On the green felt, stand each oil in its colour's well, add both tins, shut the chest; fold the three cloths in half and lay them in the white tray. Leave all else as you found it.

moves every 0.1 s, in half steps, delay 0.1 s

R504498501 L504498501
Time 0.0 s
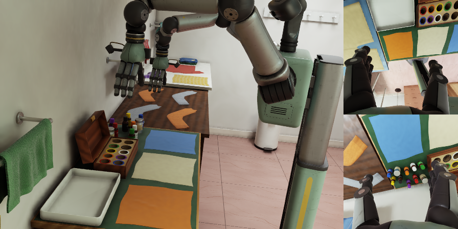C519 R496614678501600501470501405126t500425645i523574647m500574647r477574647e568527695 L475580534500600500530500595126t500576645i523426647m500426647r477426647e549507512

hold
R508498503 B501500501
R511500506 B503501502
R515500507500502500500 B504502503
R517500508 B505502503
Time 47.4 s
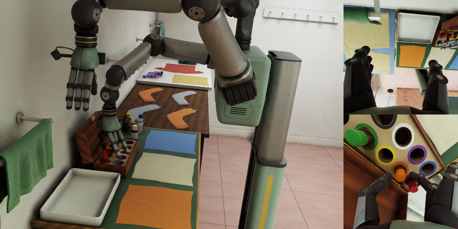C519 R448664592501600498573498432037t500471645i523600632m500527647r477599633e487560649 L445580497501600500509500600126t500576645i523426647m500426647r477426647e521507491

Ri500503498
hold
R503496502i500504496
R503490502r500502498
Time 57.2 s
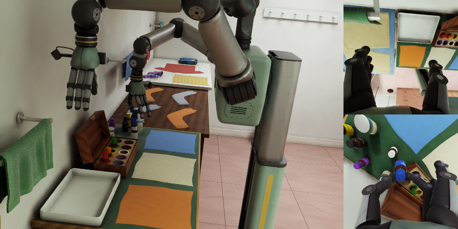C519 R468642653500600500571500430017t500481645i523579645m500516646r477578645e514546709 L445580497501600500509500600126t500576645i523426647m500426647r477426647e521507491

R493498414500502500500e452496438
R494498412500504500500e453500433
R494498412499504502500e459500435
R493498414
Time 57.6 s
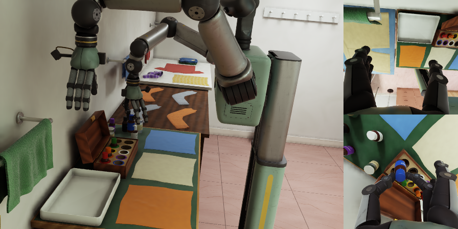C519 R466642634500600501569500428017t500481645i523579645m500516646r477578645e503544695 L445580497501600500509500600126t500576645i523426647m500426647r477426647e521507491

R494498417500502500500
R493498414498504499500e471484417
R494498412497504500500e478478414
R493496414499504502500
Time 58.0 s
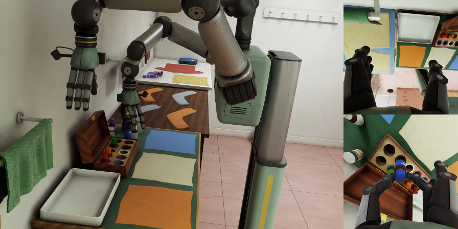C519 R464642612500600500567500426017t500481645i523579645m500516646r477578645e495541674 L445580497501600500509500600126t500576645i523426647m500426647r477426647e521507491

R493498414
R494498417500504500500
R494498420
R494498420499502502500
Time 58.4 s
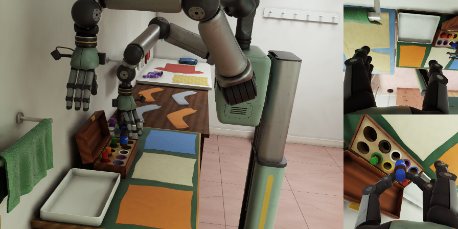C519 R462642595500600501565500424017t500481645i523579645m500516646r477578645e492543660 L445580497501600500509500600126t500576645i523426647m500426647r477426647e521507491

R497500429499502502500
R496502439499504502500
R499510459
R501522476
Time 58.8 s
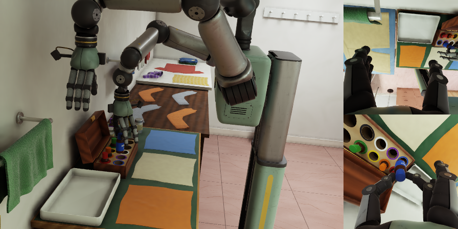C519 R461643580500600500564500423017t500481645i523579645m500516646r477578645e491545645 L445580496501600500509500600126t500576645i523426647m500426647r477426647e521507491

R499530492
R500532500
R503524502
R503514502
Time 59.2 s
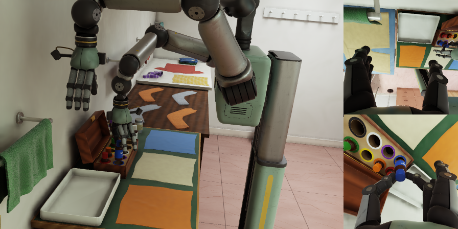C519 R460649578500600500564500423017t500481645i523579645m500516646r477578645e490550641 L445580497501600500509500600126t500576645i523426647m500426647r477426647e521506491

hold
hold
hold
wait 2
R504498505
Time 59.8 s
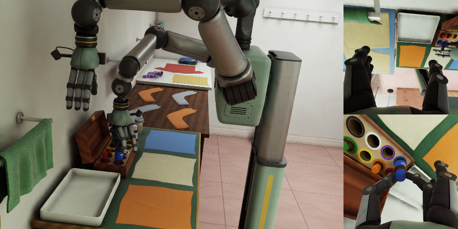C519 R460651578499600500564500423017t500481645i523579645m500516646r477578645e489551641 L445580497501600500509500600126t500576645i523426647m500426647r477426647e521507491

hold
hold
hold
R502500501498500499500e501498496
R500502503
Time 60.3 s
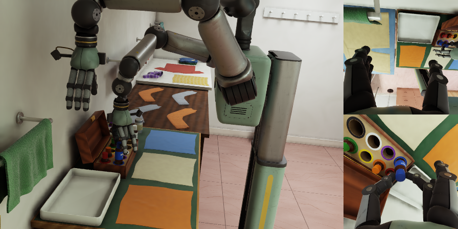C519 R461651578499600500564500423017t500481645i523579645m500516646r477578645e489551642 L445580497501600500509500600126t500576645i523426647m500426647r477426647e521507491

R500504503498500499500
R500506503
R500508503
R502508501
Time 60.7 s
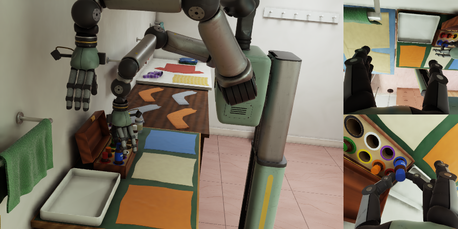C519 R460652578501600499564499423017t500481645i523579645m500516646r477578645e489551642 L445580497501600500509500600126t500576645i523426647m500426647r477426647e521507491

R504508501
R503510502
R503514502
R502516501
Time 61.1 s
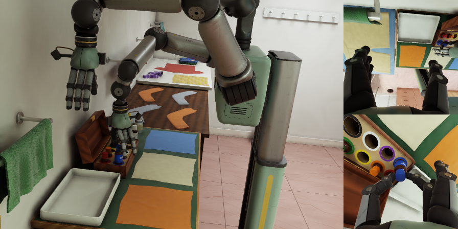C519 R460654578500600499564499423017t500481645i523579645m500516646r477578645e489553641 L445580497501600500509500600126t500576645i523426647m500426647r477426647e521507491

R502518501
R503522502
R503522502
R503518502
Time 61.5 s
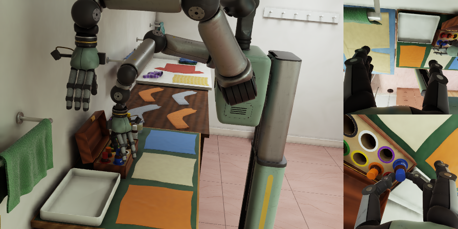C519 R460660578501600499564499423017t500481645i523579645m500516646r477578645e488557641 L445580497501600500509500600126t500576645i523426647m500426647r477426647e521507491

R502514501
R502510501
R502506501
R503504502
